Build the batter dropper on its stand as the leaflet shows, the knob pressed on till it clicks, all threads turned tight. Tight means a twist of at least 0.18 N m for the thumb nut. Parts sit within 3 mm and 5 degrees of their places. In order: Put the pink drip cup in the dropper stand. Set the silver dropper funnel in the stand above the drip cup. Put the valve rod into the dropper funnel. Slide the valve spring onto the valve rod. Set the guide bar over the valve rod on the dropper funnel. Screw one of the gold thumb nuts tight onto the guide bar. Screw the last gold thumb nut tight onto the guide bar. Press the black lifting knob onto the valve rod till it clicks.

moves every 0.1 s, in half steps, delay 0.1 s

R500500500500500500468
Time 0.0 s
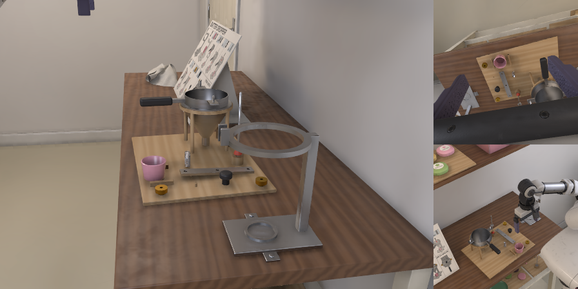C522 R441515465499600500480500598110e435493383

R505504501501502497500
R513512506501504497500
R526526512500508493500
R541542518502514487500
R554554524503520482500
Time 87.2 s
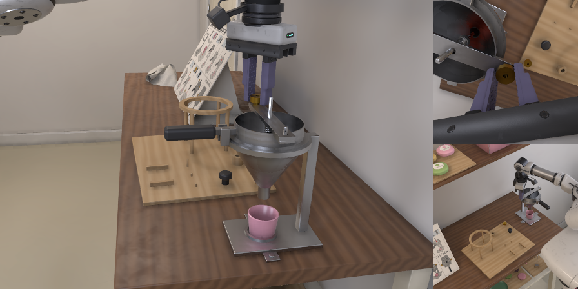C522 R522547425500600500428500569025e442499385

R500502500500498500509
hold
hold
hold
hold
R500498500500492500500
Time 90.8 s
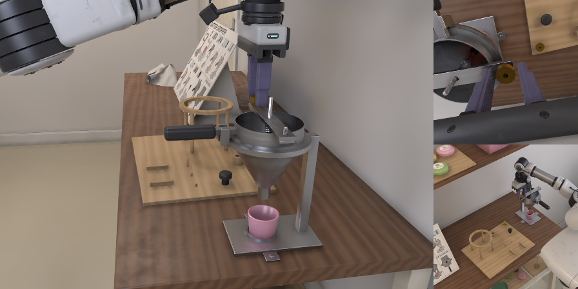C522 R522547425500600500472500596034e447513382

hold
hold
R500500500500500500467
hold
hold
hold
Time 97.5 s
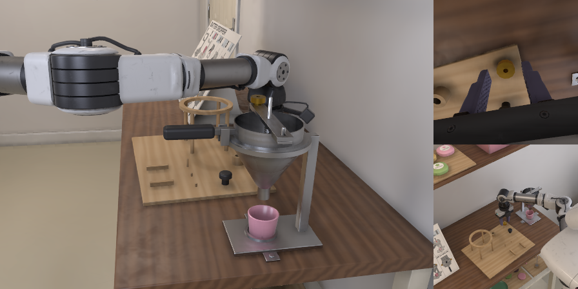C522 R530599451500600500518500402044e461532394

R500510500
hold
R500502500
hold
hold
R500500500500500500460
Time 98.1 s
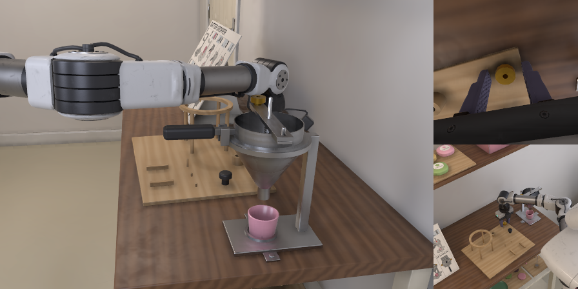C522 R530601451500600500518500402044e461532394

R500500500500500500460
R500500500500500500460
R500500500500500500465
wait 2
R500498500
R500492500
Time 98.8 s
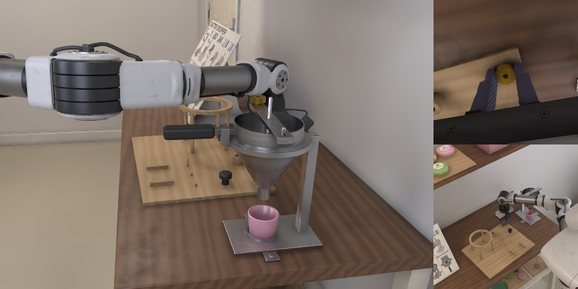C522 R530601451500600500518500402025e461532394

R498484501
R493468500500496500500
R486450499500490500500
R477430500500482500500
R469416500500476500500
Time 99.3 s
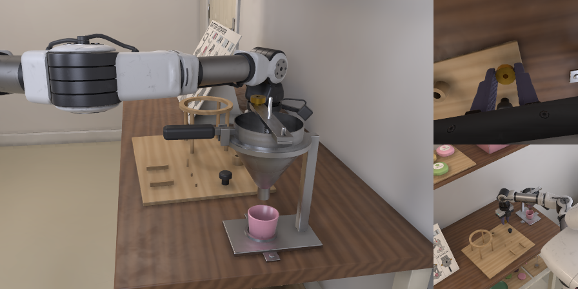C522 R528592451500600500524500403025e459527392

R462410499498472501500
R460408499498470501500
R461410489500468500500
R463416478500468500500
R466426459499466503500e469480472
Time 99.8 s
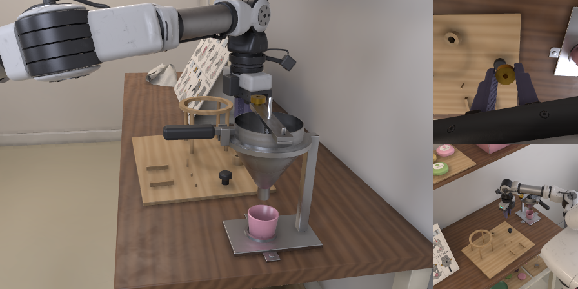C522 R518570450501600500547500412025e453516388

R472436442499466503500e463486466
R477444426500466500500
R479446417500466500500
R483450412498466501500
R490456413498466501500
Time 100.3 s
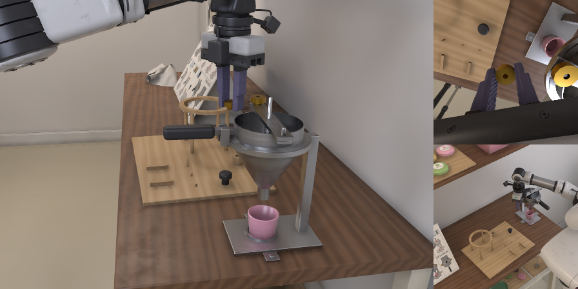C522 R510550431500600501575500434025e440511376

R503464412498466501500
R515470412498468501500
R532480413498470501500
R547488414500470500500e503492505
R553494413499470498500e507482512
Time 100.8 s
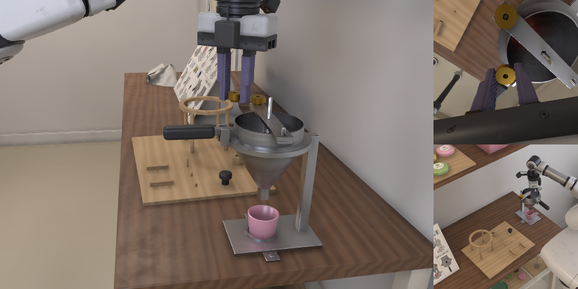C522 R514542407499600501591501459025e436511374

R552494415497472499500
R548496427497476499500
R540500441499480498500
R526502461499486498500
R514502477499492498500
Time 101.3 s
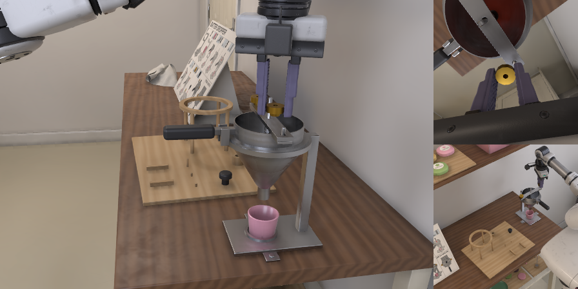C522 R526541387500600501598501481025e441510378

R507502491
hold
hold
hold
R502502503
R501504506
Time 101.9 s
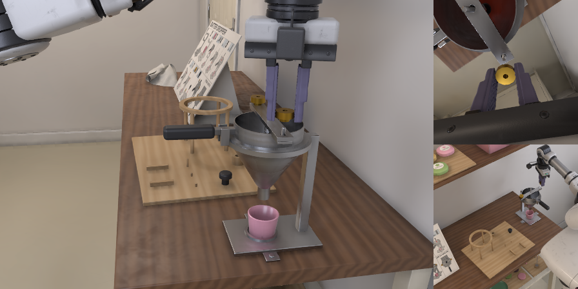C522 R527542386500600500599500483025e442510378

R502506511
R502508511
R502510511
R501512506
R502512503
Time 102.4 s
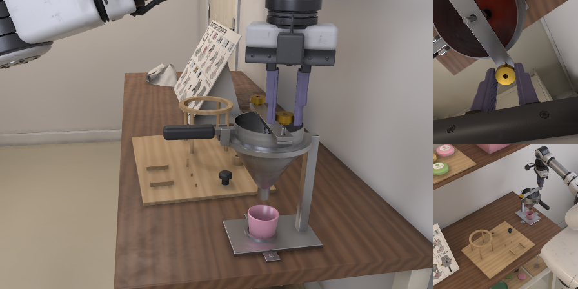C522 R528544388500600500599500483025e442511378

R500512500
R500510500
R500510500
R500508500
R500506500
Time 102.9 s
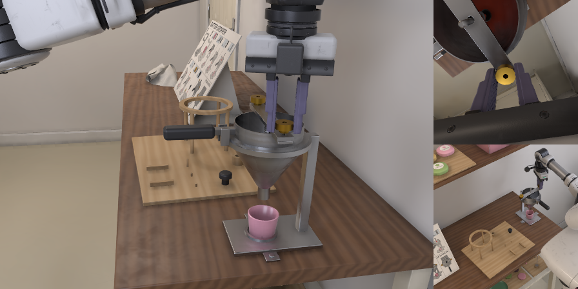C522 R528547388500600500599500483025e442513377

hold
hold
R500506500500546500500
R500506500500590500500
R501506502502608499500
R501506502502610499500
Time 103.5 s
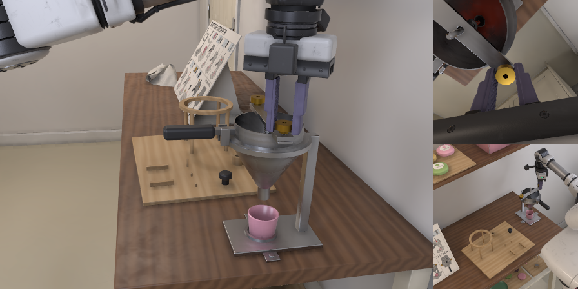C522 R528547388500600500588500452025e442512378

R501506502502610499500
R501506502502610499500
R503506501502610499500
R503506501503610501500
R504506502503610501500
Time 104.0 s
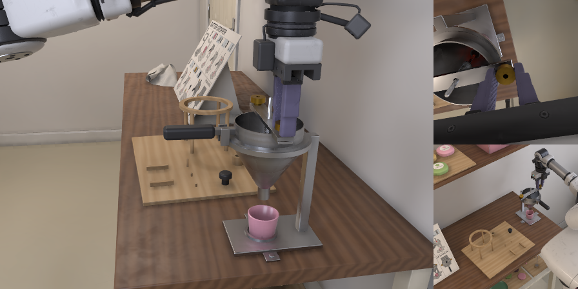C522 R528547389500600500494500400025e441509378

R504506502502610499500
R504506502502610499500
R504506502502610499500
R504506502502610499500
R504506502502610499500
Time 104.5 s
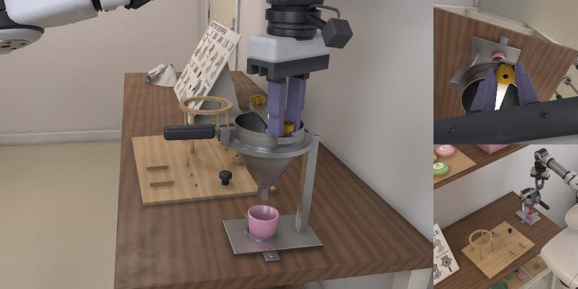C522 R528547389500600500417500445025e440506379

R504506502502610499500
R504506502502610499500
R504506502502610499500
R504506502502610499500
R504506502502610499500
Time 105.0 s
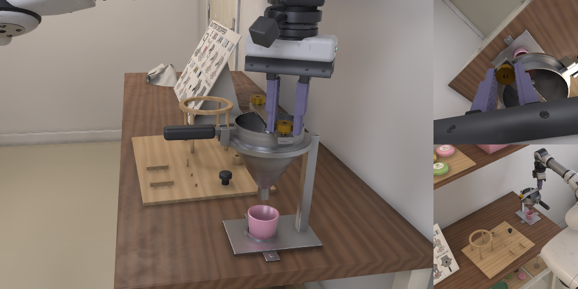C522 R528547389500600499410500543025e440502381

R504506502502604499500
R504506502502566499500
hold
hold
hold
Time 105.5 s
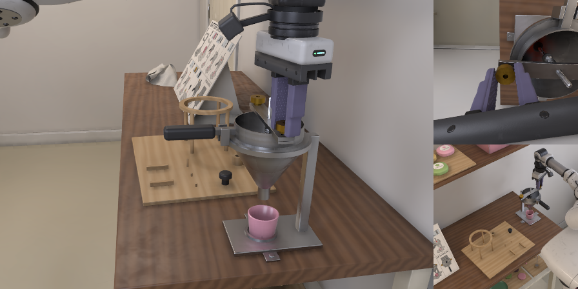C522 R528547389500600500459500591025e439499383

R502506503500500500510
R502506503500500500509
hold
hold
hold
hold
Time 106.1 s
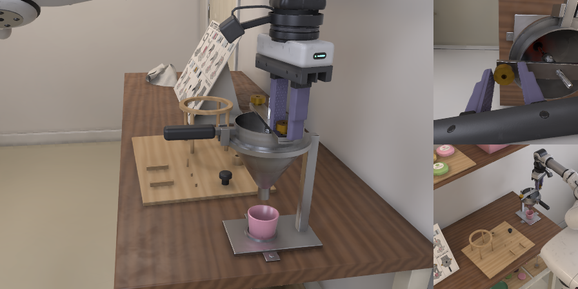C522 R529548389499600500459500591034e440499383

R500500500500476500500
R502500499500432500500
R500500500500402500500
R500500500500392500500
R500500500498390501500
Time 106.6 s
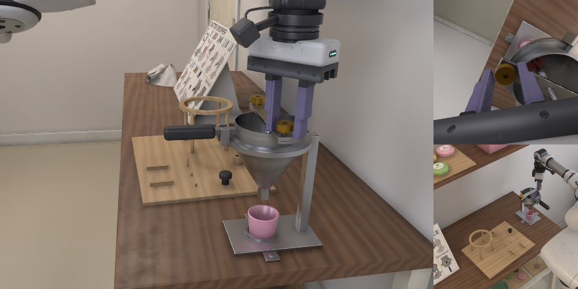C522 R529548389500600500412500548034e440502381

R500500500498390501500
R500500500498392501500
R500500500499392498500
R500500500500390500500
R499500498498390501500
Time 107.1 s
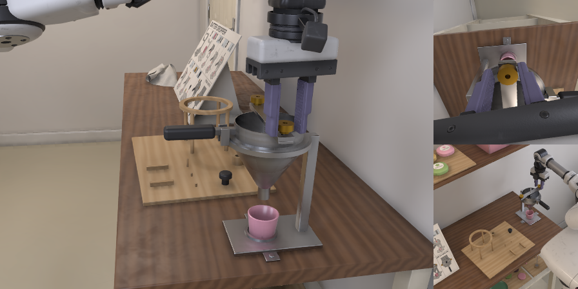C522 R529548389500600500414500449034e441506380

R500500500498392501500
R500500500500392500500
R500500500500390500500
R500500500498390501500
R500500500498392501500
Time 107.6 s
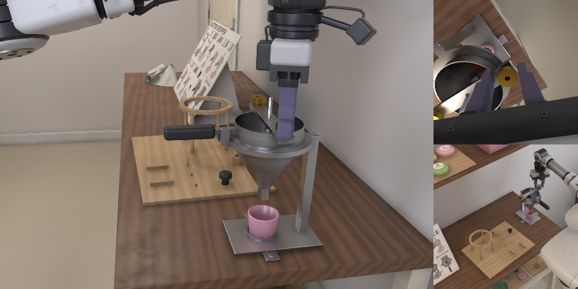C522 R529548389500600500499500400034e442509379

R500500500500392500500
R500500500500390500500
R500500500498390501500
R500500500497392499500
R500500500500392500500
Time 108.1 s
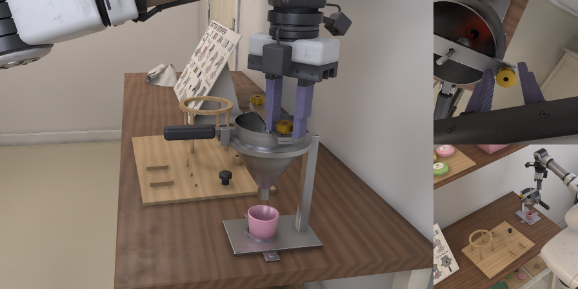C522 R529547389500600500580500439034e442511378

R500500500500390500500
R500500500498390501500
R500500500498392501500
R501500502498392501500
R500500500498390501500
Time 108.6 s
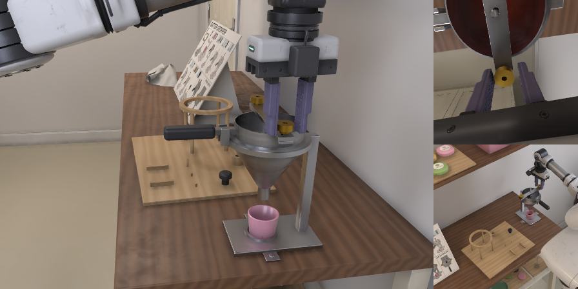C522 R529547389500600500593500537034e443513378

R500500500498390501500
R500500500500392500500
R500500500500392500500
R500500500498414501500
R500500500498458501500
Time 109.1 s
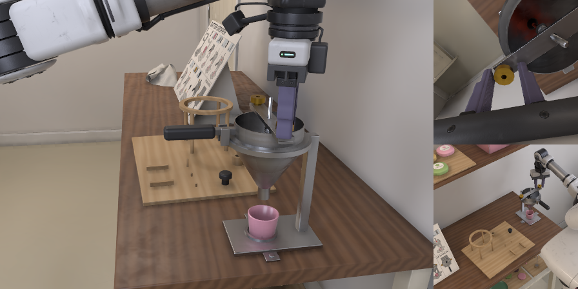C522 R529547389500600500513500599034e443515378

hold
hold
R500500500500500500467
hold
hold
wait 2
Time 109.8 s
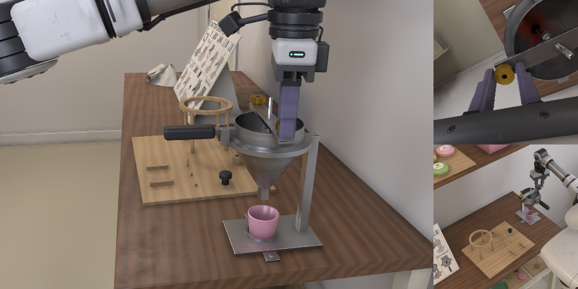C522 R529547389500600500508500600025e443515378

hold
R500500500500508500500
R500500500500546500500
R500500500502588499500
R500500500502606499500
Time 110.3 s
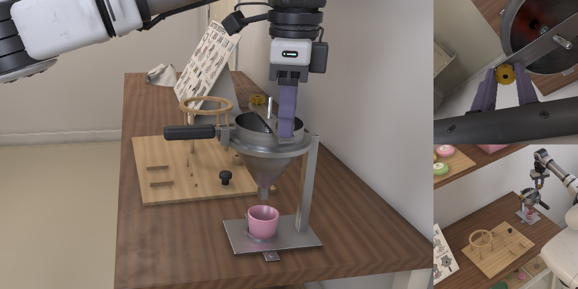C522 R529547389500600500531500595025e443515378

R501500502502608499500
R501500502502608499500
R501500502502610499500
R501500502502610499500
R501500502501608497500
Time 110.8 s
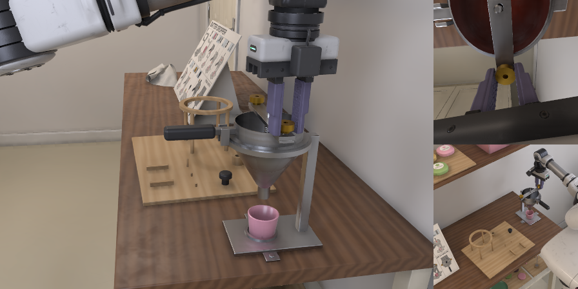C522 R529547389499600499598501522025e443513378

R501500502501608497500
R500500500501610497500
R500500500501610497500
R500500500501610497500
R502500499501610497500
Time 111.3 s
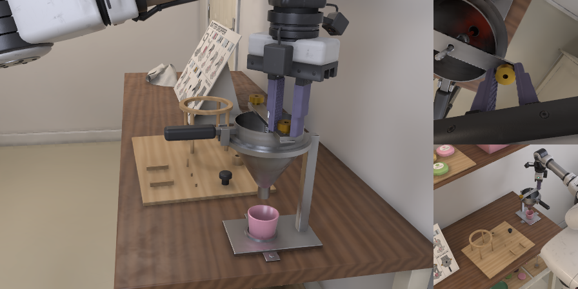C522 R529547389500600500561500421025e442510379

R502500499502610499500
R501500497502608499500e497498499
R501500497500608500500
R499500498500610500500
R500500500502610499500
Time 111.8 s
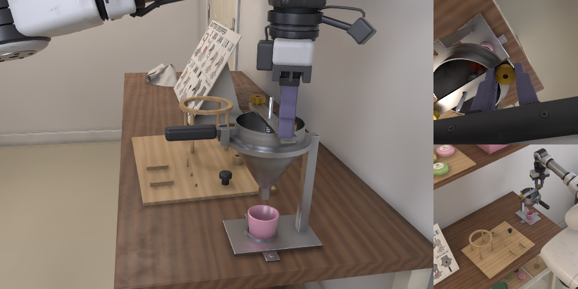C522 R529547389500600500474500403025e442509379

R500502500502610499500
R500502500502610499500
R500502500502610499500
R500500500502608499500
R500502500502608499500
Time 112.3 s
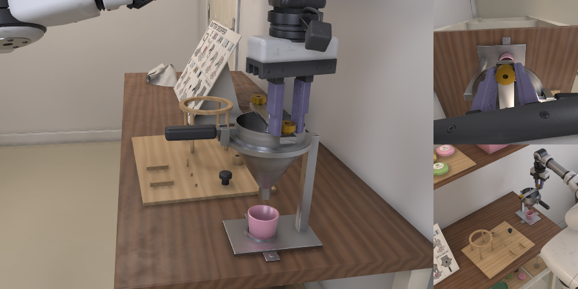C522 R529547389500600500401500483025e441505380

R500502500502610499500
R500502500502610499500
R500502500502608499500
R500502500500608500500
R500502500500602500500
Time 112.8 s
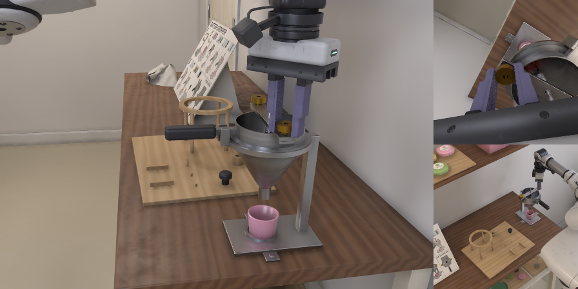C522 R529547389500600500427500569025e440502381

R498502501500564500500
R498502501500522500500
hold
R499502503500500500500
hold
R499502503500498500510
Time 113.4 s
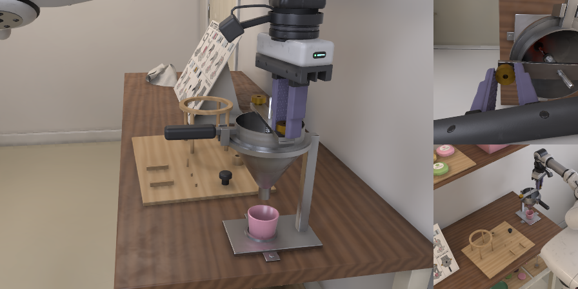C522 R529547389500600500459500591025e440500382

R498502501500498500508
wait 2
R501500502
hold
R500500500500492500500
R500500500500454500500
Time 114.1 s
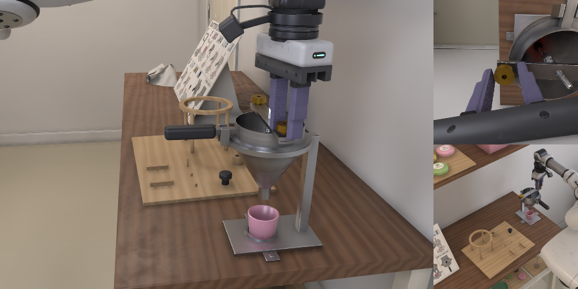C522 R529548389500600500458500591033e439500382

R500500500500414500500
R500500500498394501500
R500500500498390501500
R500500500500390500500
R499500498500392500500
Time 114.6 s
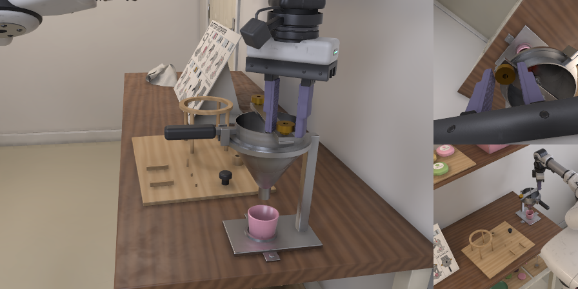C522 R529548389500600500408500538033e440503381

R500498500498392501500
R500500500498390501500
R500500500497390499500
R500500500500392500500
R500500500500392500500
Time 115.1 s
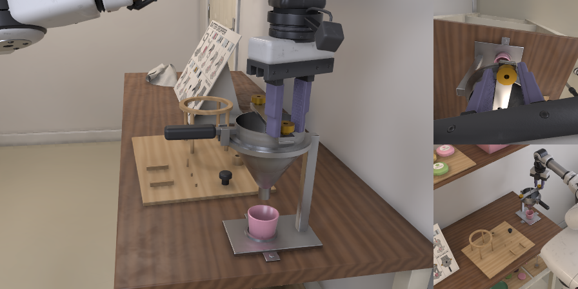C522 R529548389500600500420500440033e441506379

R502500499498390501500
R500500500498390501500
R500500500500390500500
R500500500500390500500
R500500500498392501500
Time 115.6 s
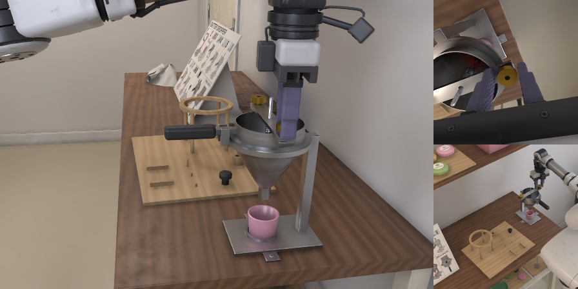C522 R529547389500600500520500402033e442510378

R500500500498392501500
R500500500500390500500
R500500500500390500500
R500500500498390501500
R500500500498390501500
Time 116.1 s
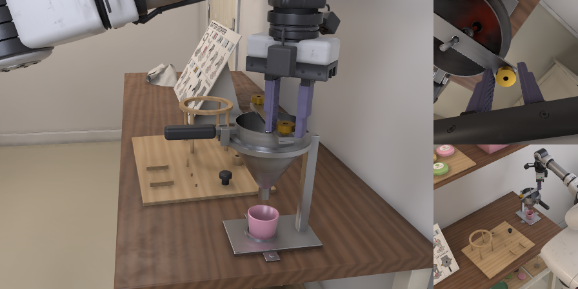C522 R529547389500600500591500458033e442512378

R500500500500392500500
R500500500500392500500
R500500500498390501500
R501500502498390501500
R501500502500390500500
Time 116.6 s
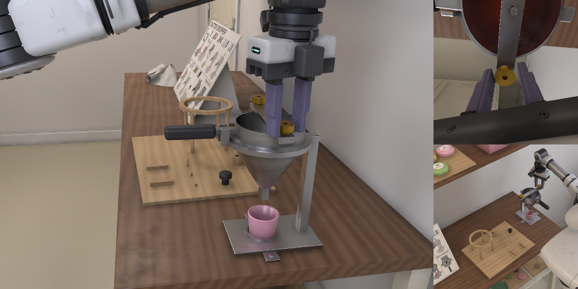C522 R529547389500600500576500564033e443515378

R500500500500390500500
R499500498497398499500
R500500500498438501500
R500500500500478500500
hold
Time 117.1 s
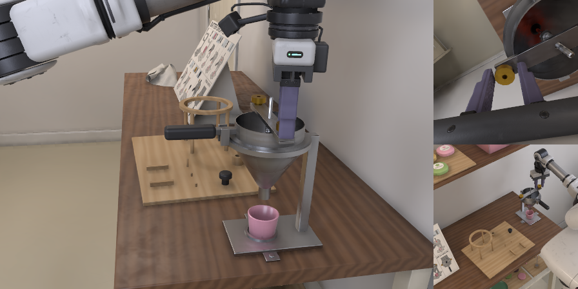C522 R529547389500600500509500600033e444516378

hold
R500500500500502500467
hold
hold
hold
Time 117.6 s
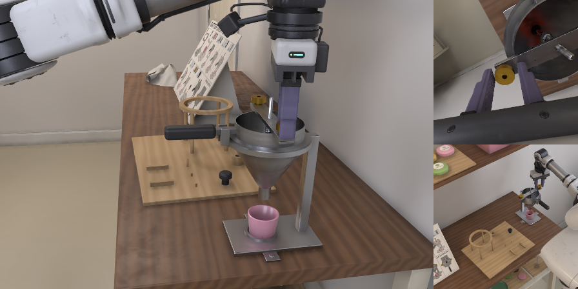C522 R529547389500600500507500600033e443516378

hold
hold
R500500500500506500500
R500500500500544500500
R501500502500586500500e495482503
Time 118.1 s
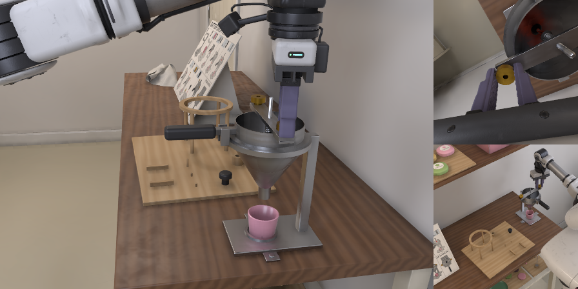C522 R529547389500600500514500599023e443516378

R501500502502606499500
R501500502502610499500
R500500500502610499500e494486501
R500500500502610499500
R500500500502610499500
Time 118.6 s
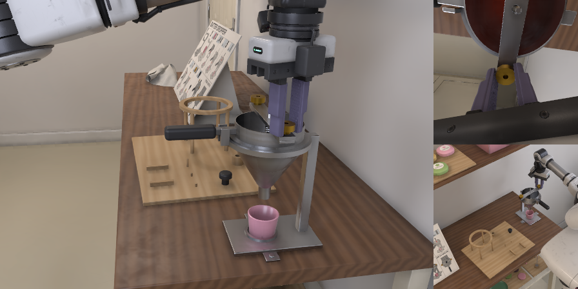C522 R529547389500600499594501533023e442511379

R501500502503608498500
R501500502503608498500
R500500500502610499500
R500500500501610497500
R500500500501610497500
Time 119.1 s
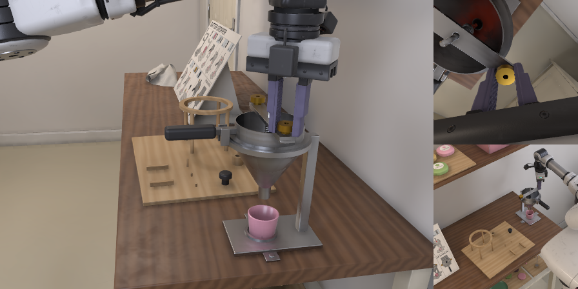C522 R529547389500600500577500436023e441508379

R500500500502610499500e498496501
R500500500500610500500
R500500500500608500500
R500500500502608499500
R500500500502610499500
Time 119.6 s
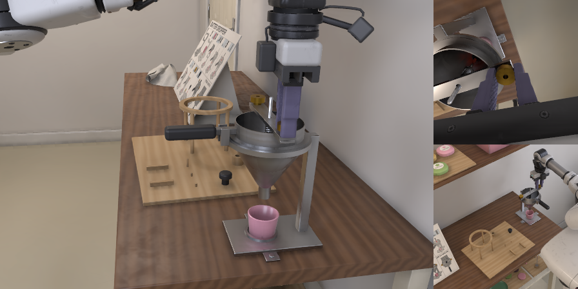C522 R529547389500600500485500401023e441506380

R502500499502610499500
R502500499502610499500
R500500500502610499500
R500500500502610499500
R500500500502610499500e498492501
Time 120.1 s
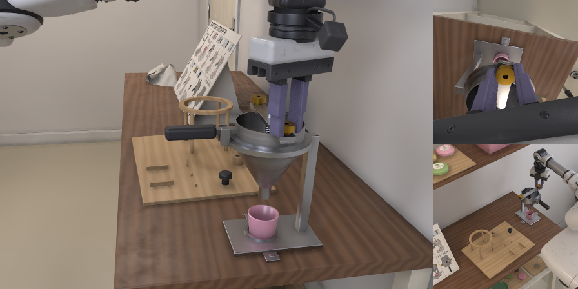C522 R529548389500600500407500463023e440502381

R500500500502608499500e499500498
R500500500502608499500e500508496
R500500500502610499500
R500500500501610497500
R500500500501610497500
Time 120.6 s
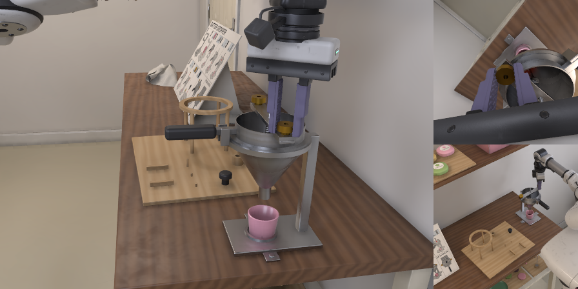C522 R529548389499600500421500561023e440501382

R500500500502602499500
R500500500502564499500
hold
hold
R498500501500500500500
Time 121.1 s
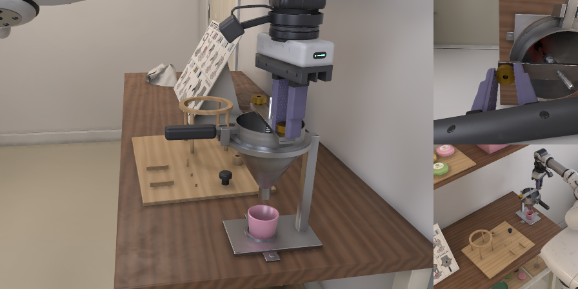C522 R529548389500600500459500591023e439499383

hold
R498500501500500500510
hold
hold
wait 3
R502500499500492500500
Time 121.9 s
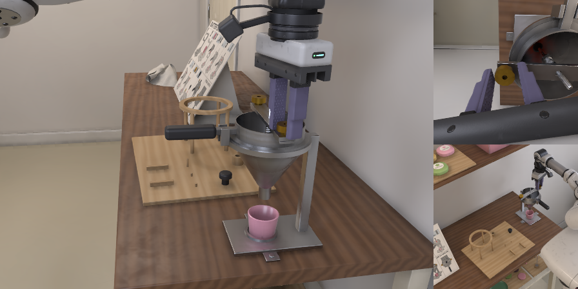C522 R528548389500600500459500591033e439499382

R502500499500454500500
R501500502500414500500
R500500500498394501500
R500500500498390501500
R500500500500392500500
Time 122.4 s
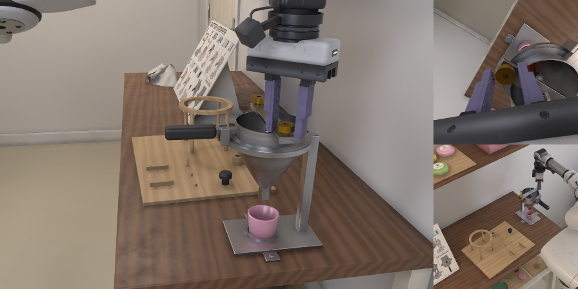C522 R529547389500600500408500538033e440502381

R500500500500392500500
R500500500497390499500
R500500500497390499500
R500502500498392501500
R500500500498392501500
